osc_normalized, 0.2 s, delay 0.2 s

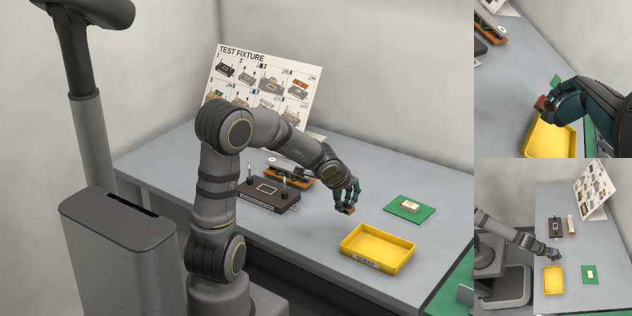R 477 -60 101, 4 0 -100, 99 -11 4, 21, tips 13 22 104, 21 55 105, 5 56 105. Base. Camera -611 -636 952, 66 56 -50, 62 -78 -5

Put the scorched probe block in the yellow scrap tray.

[-0.012, -0.072, -0.088, 0.003, 0.011, -0.006, 0.85, 0.000, 0.000, 0.000, 0.000, 0.000, 0.000, 0.000, 0.000, 0.000, 0.000, 0.000, 0.000]
